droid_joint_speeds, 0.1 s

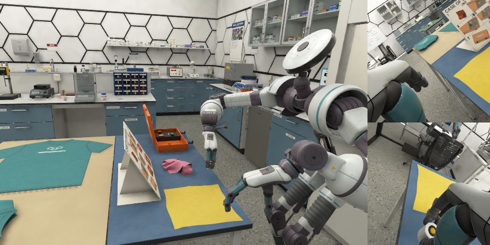R joints 96 55 -81 125 77 -52 -5, 562 -66 879, 1 0 -100, 29 96 0, 26, tips 21 35 153, 31 81 155, 6 82 154. L joints 16 61 23 129 58 -68 18, 590 442 970, 18 -3 -98, -97 14 -18, 119, tips 22 14 152, 30 -130 154, 6 -130 154. Torso joints 422. Base. Camera 931 1057 1445, -18 -94 -28, -98 18 3

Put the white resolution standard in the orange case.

[0.12, 0.38, 0.07, 0.00, 0.39, 0.00, -0.32, 0.91, 0.001, -0.001, 0.010, -0.003, 0.008, 0.010, 0.000, 0.000, 0.000, 0.00, 0.00, -0.01, -0.01, 0.00, 0.00, 0.00, 0.00, 0.000, 0.000, 0.000, 0.000, 0.000, 0.000, 0.000, 0.000, 0.000, 0.001, 0.000, 0.000, 0.00]
